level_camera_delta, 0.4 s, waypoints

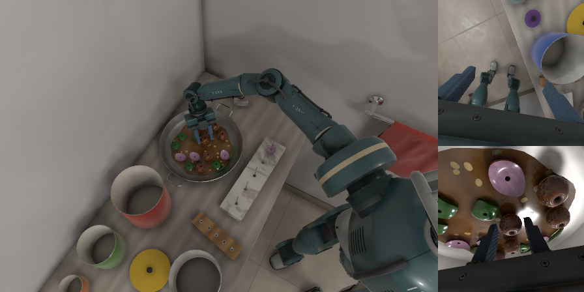R -51 1054 577, 15 91 -38, 94 -1 35, 41. L 27 780 -73, 0 100 0, -42 0 91, 110. Base. Camera 1083, 0 89 46, 100 -1 0

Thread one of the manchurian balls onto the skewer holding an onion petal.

R500500500500500500496 B500500500
